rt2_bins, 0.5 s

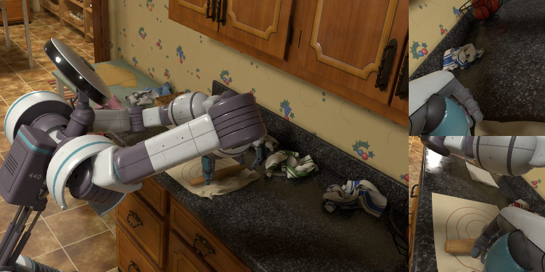R 565 -133 982, 0 0 -100, 60 80 0, 24, tips 21 36 153, 30 80 155, 6 80 154. L 766 -137 980, 0 0 -100, -57 82 0, 27, tips 21 -34 153, 30 -82 155, 6 -82 154. Base. Camera -399 -1274 1957, 56 68 -47, 79 -61 6

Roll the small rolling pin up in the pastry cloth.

0 129 120 122 130 127 84 177 128 122 128 128 133 128 128 134 128 128 120 122 128 128 175 172 128 134 128 128 123 128 128 122 128 128 128 128
